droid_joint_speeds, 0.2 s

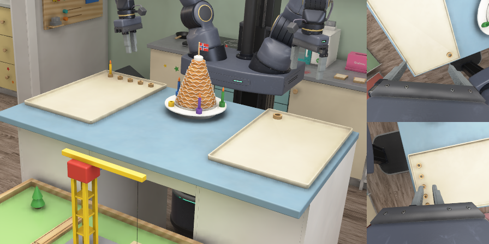R joints 24 11 6 112 -12 54 -95, 373 -313 149, 2 18 -98, 99 -10 0, 23. L joints 9 15 -11 90 -17 69 -44, 432 399 219, 0 0 -100, -50 -87 0, 110. Torso joints 461. Base. Camera 2039 865 704, -80 -45 -39, -50 86 5

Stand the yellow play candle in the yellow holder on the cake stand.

[0.50, 0.10, -0.21, -0.26, 0.12, 0.07, -1.00, 0.79, 0.00, 0.00, 0.00, 0.00, 0.00, 0.00, 0.00, 0.00, 0.000, 0.000, 0.000, 0.00]
